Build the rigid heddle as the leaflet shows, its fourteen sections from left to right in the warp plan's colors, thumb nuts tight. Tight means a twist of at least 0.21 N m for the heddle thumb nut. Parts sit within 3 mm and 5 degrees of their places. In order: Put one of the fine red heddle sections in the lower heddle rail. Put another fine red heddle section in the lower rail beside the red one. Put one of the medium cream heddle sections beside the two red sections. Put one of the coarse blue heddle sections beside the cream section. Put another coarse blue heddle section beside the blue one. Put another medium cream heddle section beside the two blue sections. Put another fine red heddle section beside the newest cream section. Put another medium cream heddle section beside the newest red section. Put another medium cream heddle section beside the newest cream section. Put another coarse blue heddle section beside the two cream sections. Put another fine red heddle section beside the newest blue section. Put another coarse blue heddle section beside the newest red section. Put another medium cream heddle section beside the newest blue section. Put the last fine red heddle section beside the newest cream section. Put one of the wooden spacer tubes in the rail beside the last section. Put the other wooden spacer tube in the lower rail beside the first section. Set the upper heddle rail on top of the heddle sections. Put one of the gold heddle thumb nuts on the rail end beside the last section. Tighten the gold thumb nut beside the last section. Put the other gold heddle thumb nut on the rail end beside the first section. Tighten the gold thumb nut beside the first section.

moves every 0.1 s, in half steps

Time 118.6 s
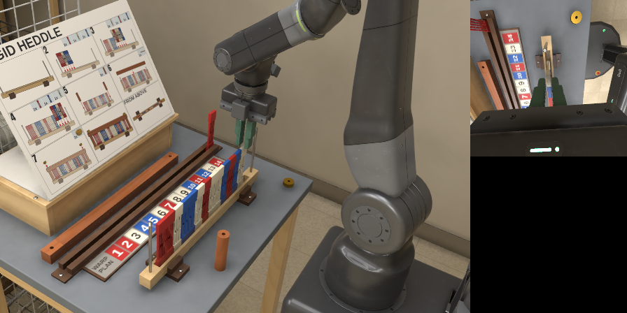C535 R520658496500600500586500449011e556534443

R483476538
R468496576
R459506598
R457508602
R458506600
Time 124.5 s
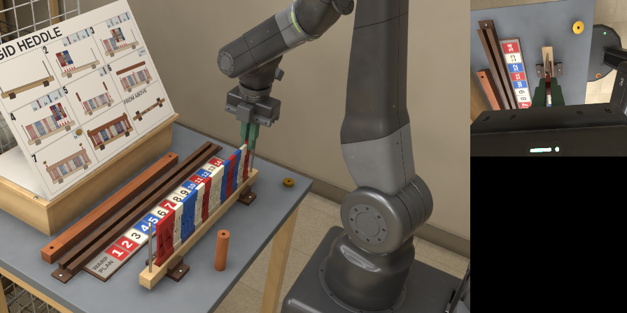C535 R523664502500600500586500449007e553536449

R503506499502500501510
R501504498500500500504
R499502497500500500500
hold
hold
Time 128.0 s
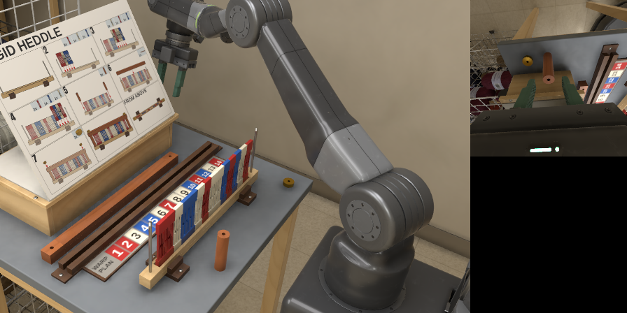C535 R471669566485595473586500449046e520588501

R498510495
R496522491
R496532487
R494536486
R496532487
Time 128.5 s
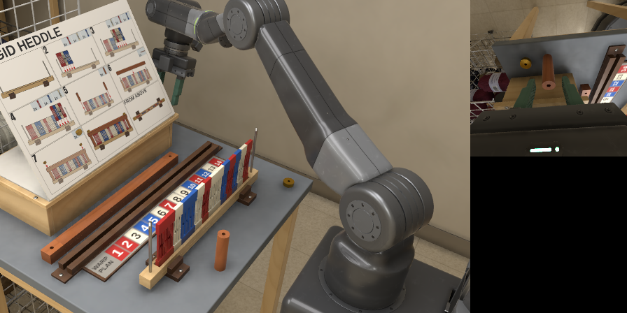C535 R470676564485595473586500449046e519590501

R496524491
R499510493
R500502496
hold
R501498498500500500460
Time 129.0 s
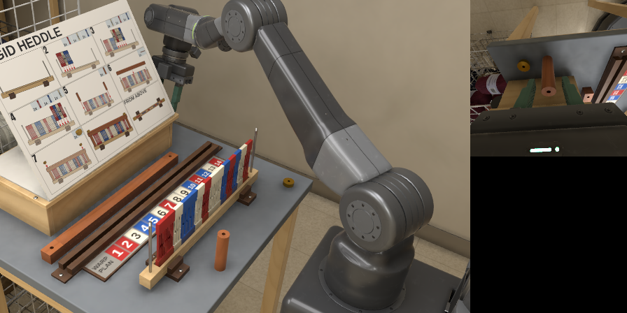C535 R469680563484595473586500449046e518590501

R501498498500500500460
R501498498500500500460
hold
R500498496500500500468
hold
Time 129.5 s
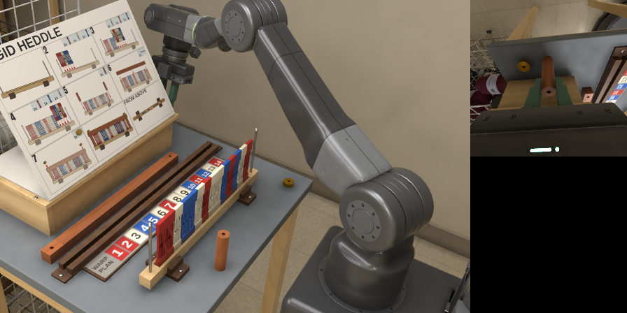C535 R469680563485595473586500449023e518591501

R501494498
R501478498
R503458499
R513446500
R527444496
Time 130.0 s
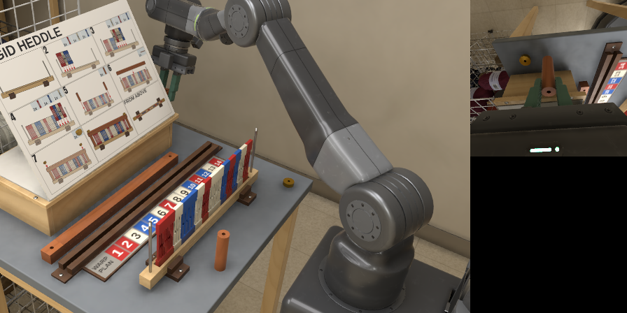C535 R470672563485595473586500449023e520587500

R547442474
R563438451
R572438433
R572444424
R571450422
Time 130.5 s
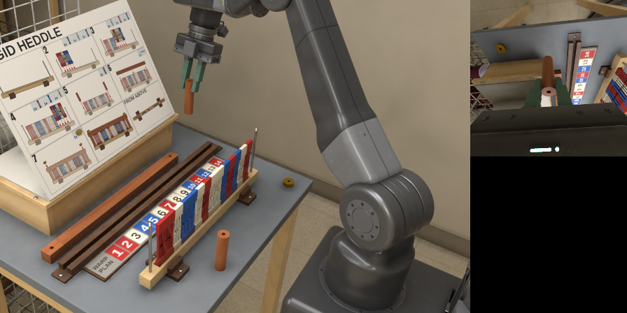C535 R488656549484595474586500449023e532565488

R573450423
R573450423
R573450423
R573450423
R573450423
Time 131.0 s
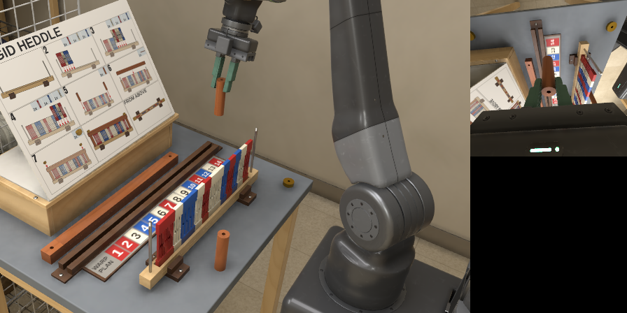C535 R507643529484595474586500449023e547545470

R570452424
R568458427
R563474433
R555488440
R544498453
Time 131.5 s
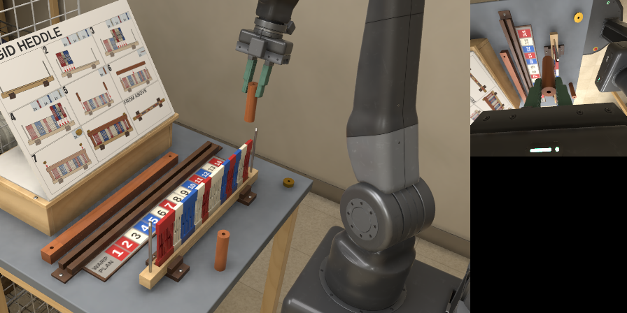C535 R522636512484595474586500449023e561535452

R533504465500500500500
R519504480
hold
hold
hold
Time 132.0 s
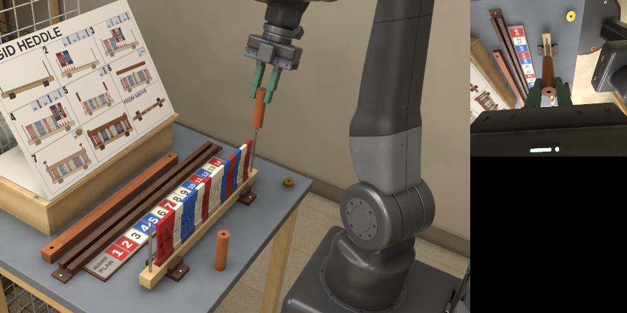C535 R527637508484595473586500449023e563534448

hold
hold
R499502497
R499508497
R501510498
R500510500
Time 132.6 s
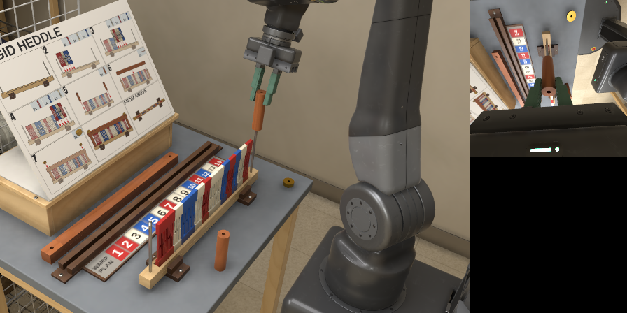C535 R527639508484595473586500449023e563534449

R500508500
R499508497
R501510498
R501510498
R501506498
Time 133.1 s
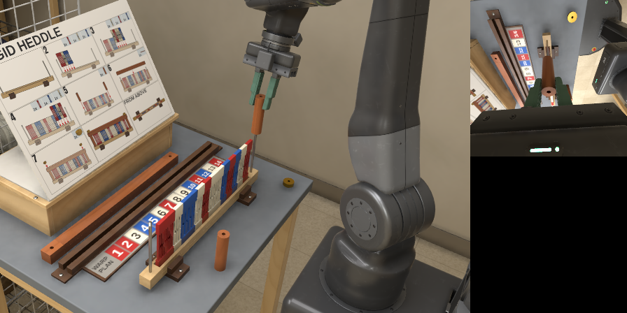C535 R527641508484595473586500449023e562534450

hold
hold
R501514498
R501532498
R499554497
R498566499
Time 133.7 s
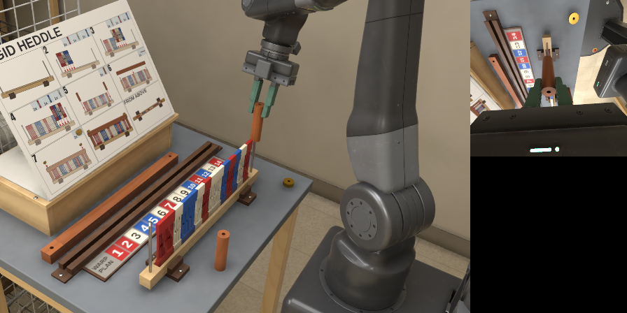C535 R527648508484595473586500449023e560536453

R501574498
R501572498
R501566498
R501556498
R501540498
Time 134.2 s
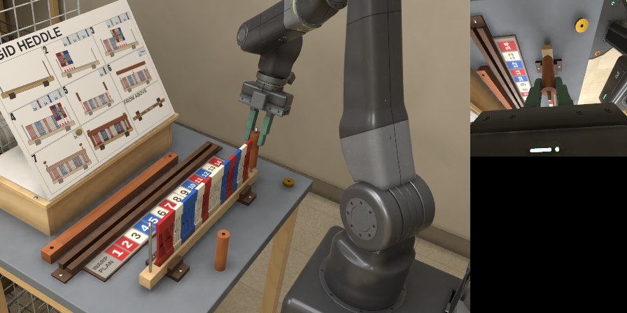C535 R527667508484595473586500449023e554541464

R501524498500500500517
R501510498
hold
R501500498
hold
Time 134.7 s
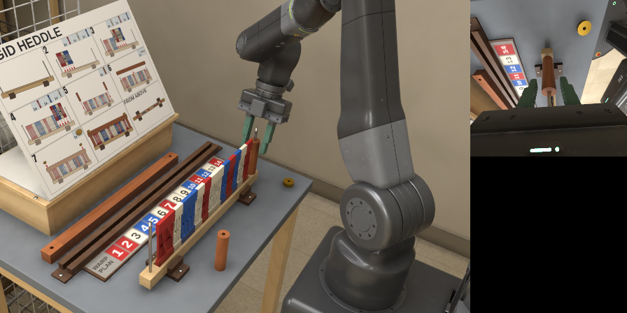C535 R527670508484595473586500449040e552542467

hold
hold
R499478497
R499456497
R499432493
R498420486503500499500
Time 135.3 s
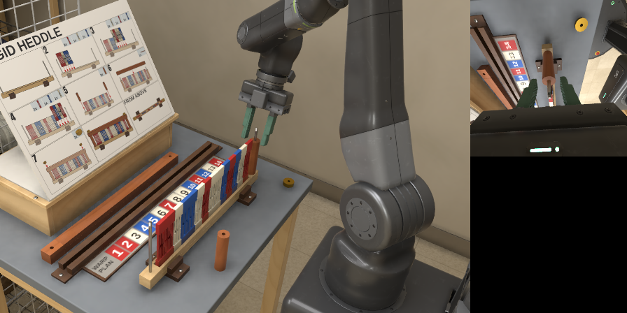C535 R526662508484595473586500449040e555539461

R494434468505500498500
R490458448506500496506
R484486425507500495500
R480506407510500494500
R477516399510500494500
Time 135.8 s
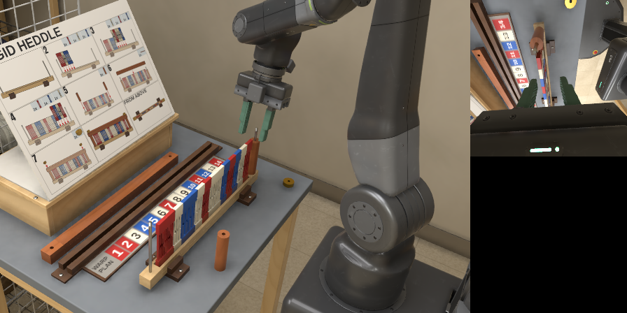C535 R523653492488597480586500449045e562533443

R476518398510500494500
R477518399510500494500
R477518399512500495500
R477518399512500495500
R477518399510500494500
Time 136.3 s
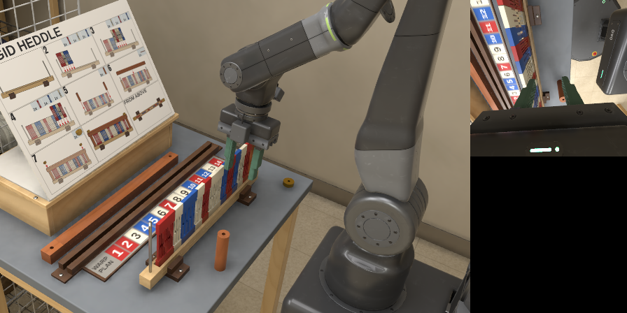C535 R517658465494599491586500449046e567531430

R476518401510500494500
R477518403510500494500
R481522414507500495500
R485530432506500496500
R490536459
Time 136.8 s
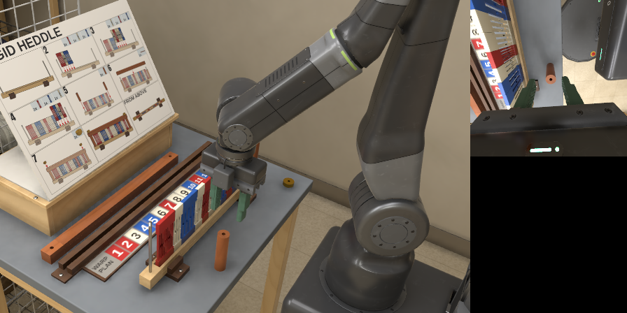C535 R511664442500600500586500449046e564531424

R494536481
R498522495
R500508500500500500500
hold
hold
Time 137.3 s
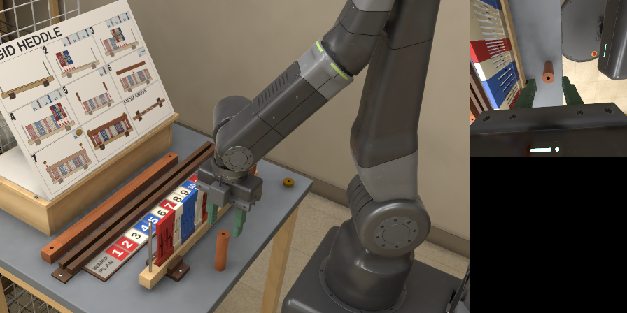C535 R511669439500600501586500449046e557532424

R500498500
hold
R500506500
R500518500
R502530501
R502538501
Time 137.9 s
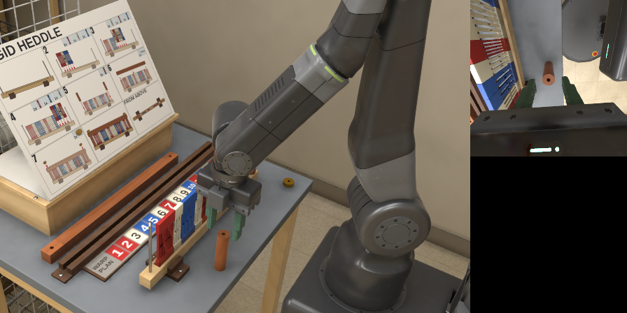C535 R511673439500600500586500449046e553533423

R502538501
R500532500
R500520500
hold
hold
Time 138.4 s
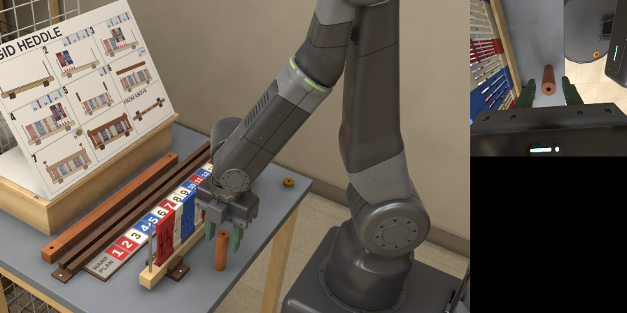C535 R510680439500600500586500449046e543536423

R502498501500500500460
R502500501500500500460
R502500501500500500460
hold
hold
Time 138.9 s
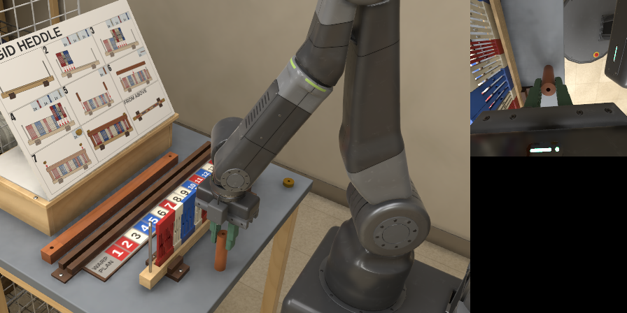C535 R511680439500600500586500449022e543536423

R500500500500500500477
R500496500
R500480500
R496460498
R480438490
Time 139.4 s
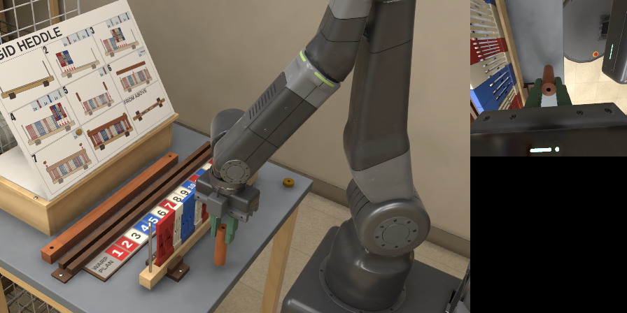C535 R510675439500600500586500449022e549534423

R463422484
R455412479
R450410479
R448410478
R446412477
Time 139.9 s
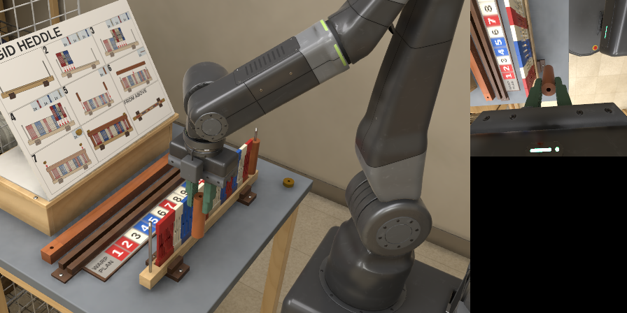C535 R497650433500600501586500449022e565531423

R445416476
R443426475
R439450474
R439476474
R449496476
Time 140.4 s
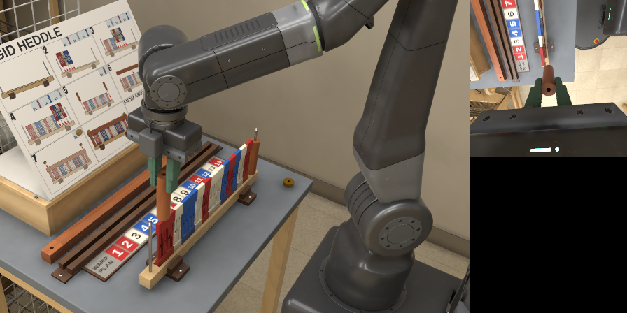C535 R481636426500600501586500449021e562531422

R462502483
R479502492
hold
hold
hold
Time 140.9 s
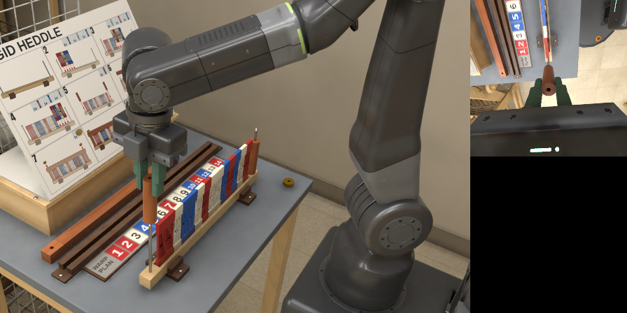C535 R477637425500600500586500449021e557532421

hold
hold
R501500503
R503500504
hold
R502500501
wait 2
R502500501
R502504501
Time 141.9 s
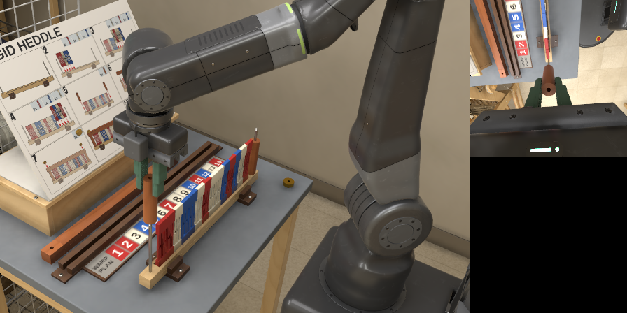C535 R477637425500600500586500449021e557532421

R500508500
R500510500
R502510501
R502510501
R502510501
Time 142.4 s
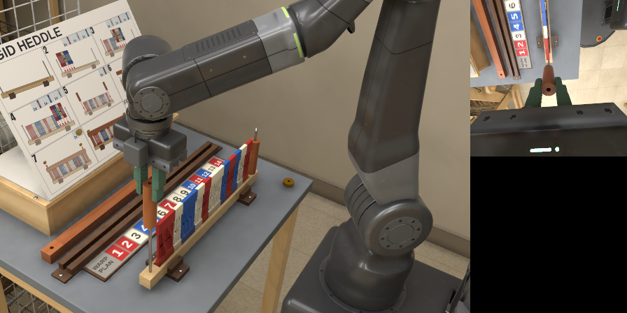C535 R477640425500600500586500449021e556532421

R502510501
R502508501
hold
hold
hold
R502514501
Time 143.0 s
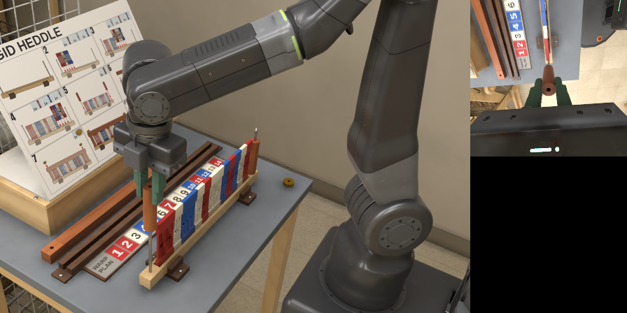C535 R477642425500600500586500449021e555533420

R502532501
R500552500
R502566501
R502574501
R502574501
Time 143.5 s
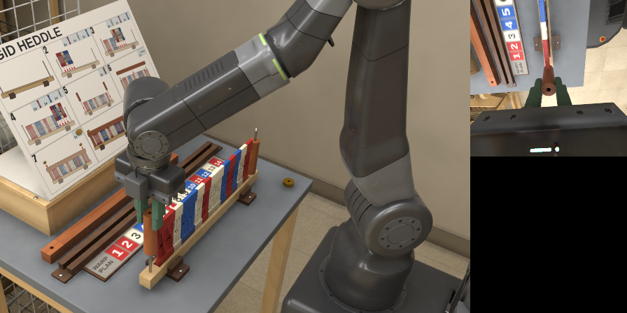C535 R477656425500600500586500449021e545535419

R502566501
R502556501
R502538501
R502524501500500500519
R502512501
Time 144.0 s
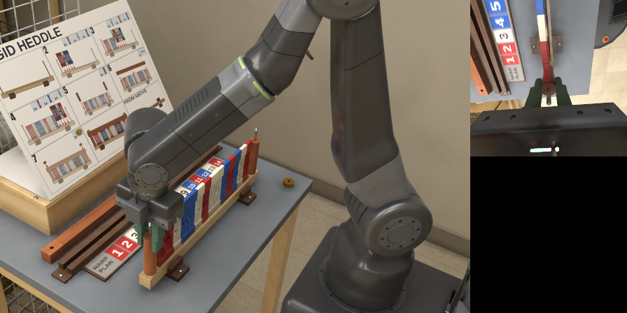C535 R477670425500600500586500449021e535539417

hold
hold
hold
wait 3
R502480501
R502456501
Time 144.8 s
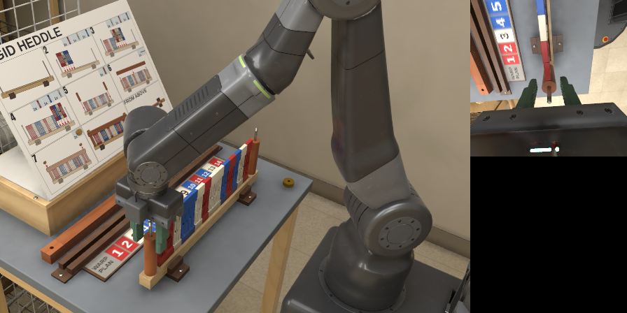C535 R477668425500600500586500449040e536539417

R502428501
R501412503
R499414511499500502500
R493430523501500503500
R484462541504500506500
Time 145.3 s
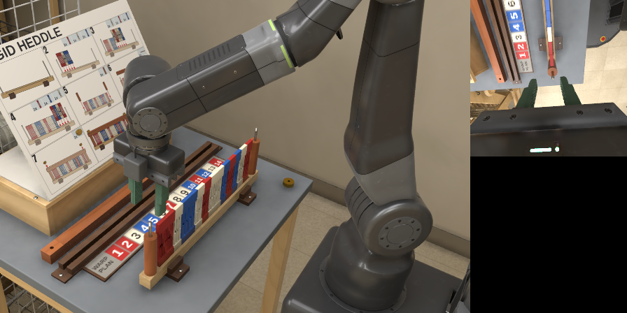C535 R476648428498600501586502449040e550534420

R476496555505500507495
R471528570506500510500
R466550579506500510500
R467560582508500511500
R465562581507500513500
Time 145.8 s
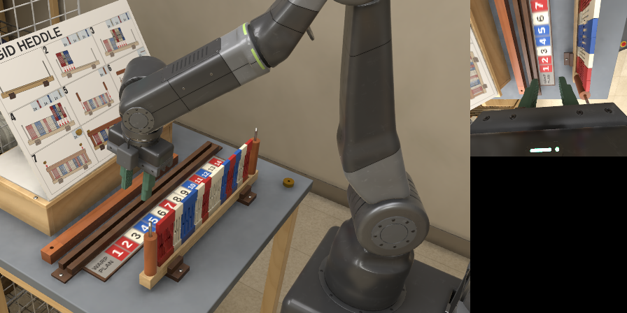C535 R468656446491599506586511449035e541537425

R468562580507500513500
R468562580507500513500
R468562580509500513500
R467562582509500513500
R466560579507500513500
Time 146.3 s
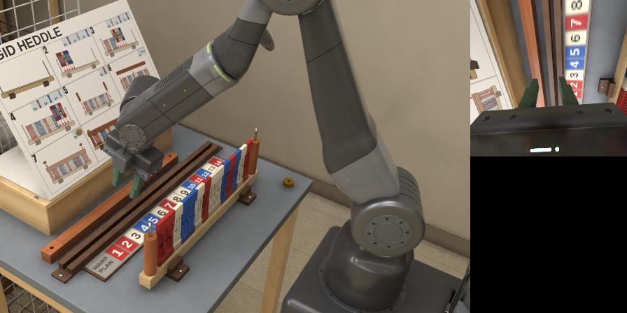C535 R458675469479597512584524451035e524545434

R469556574507500513500
R478544556506500510500
R487528538504500506500
R495512520503500504500
hold
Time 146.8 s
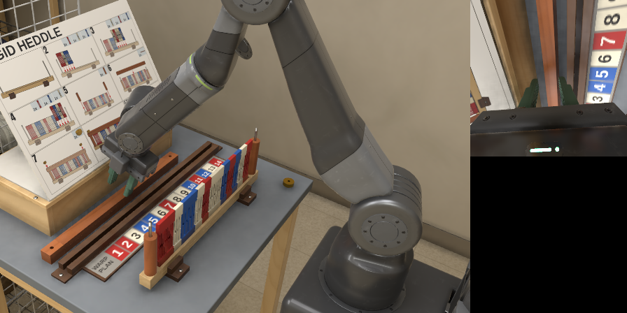C535 R453683481473595515582531452035e514552442

R501500498
hold
hold
R502504501
R500508500
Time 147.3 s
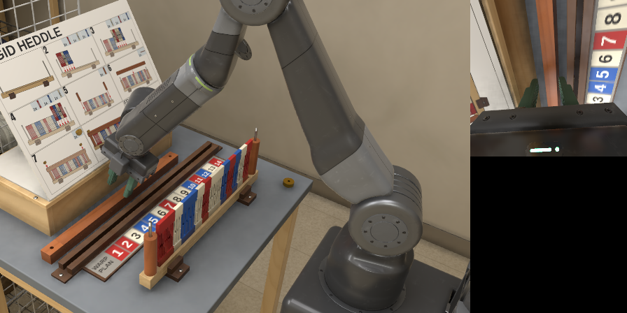C535 R453684481473595516582531452035e514553442

R499510502
R499508502
R499508502
R500510500
R500510500
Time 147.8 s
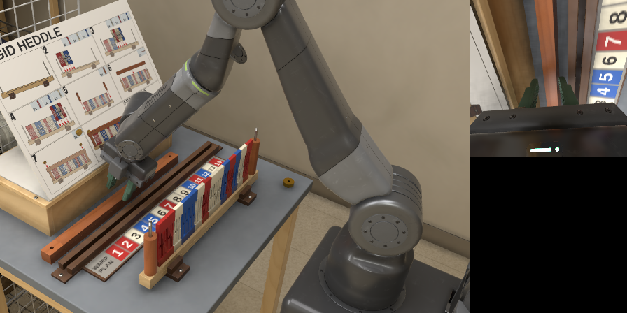C535 R453687481473595516582531452035e512555443

R500510500
R499510502
R499510502
R500510500
R500510500
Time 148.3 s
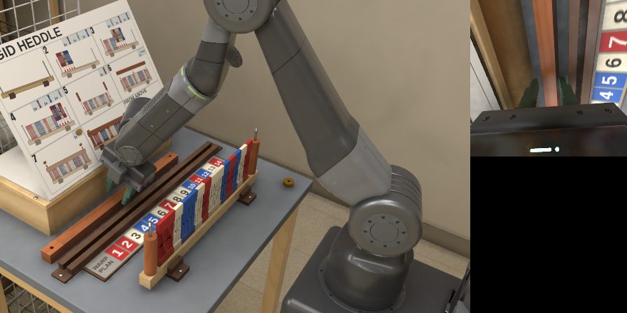C535 R452690481473595516582531452035e509557444

R500510500
R502510501
R502510501
R500510500
R500510500
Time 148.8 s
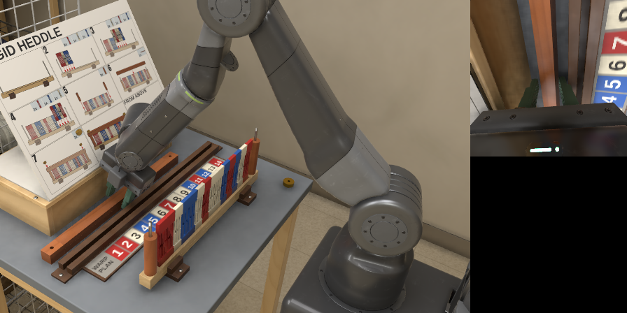C535 R452693481473595516582531452035e507559444

hold
hold
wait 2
R502500501500500500465
hold
hold
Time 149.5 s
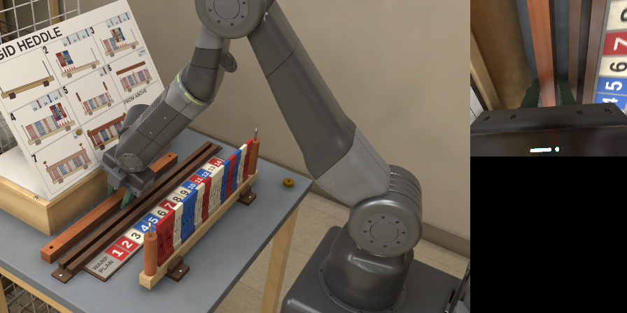C535 R452694482474595516582531452030e507559445

R501498498
R500502500
R504490497
R510470494
R525444490498500499500
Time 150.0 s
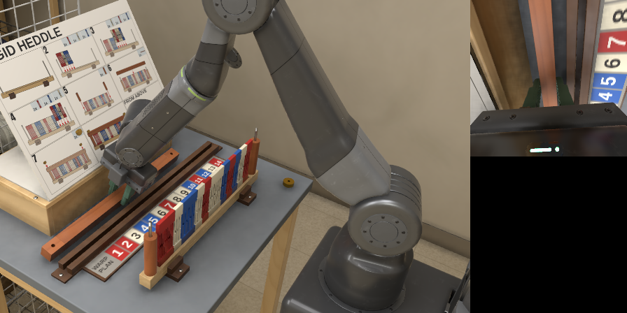C535 R453689481474595515582530452026e509557444

R542422488497500496500
R558416487496500491500
R570418486492500485500
R579420486488500483500
R581418487488500483500
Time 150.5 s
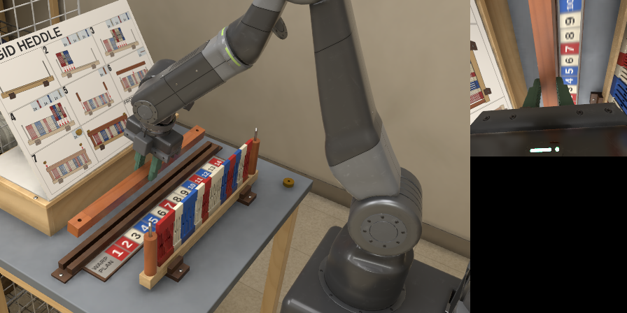C535 R468670477483598510584520450026e530543439

R582418488489500481500
R583420486489500481500
R581432483490500484500
R581444478494500486500
R576464474495500488500
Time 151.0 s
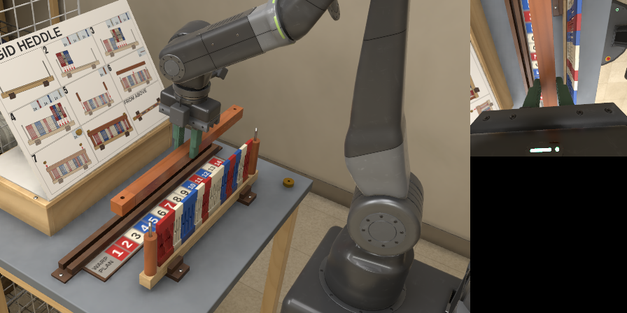C535 R489651473497600502586504449026e551534433

R568482472
R555496472
R543502477
R525502486
hold
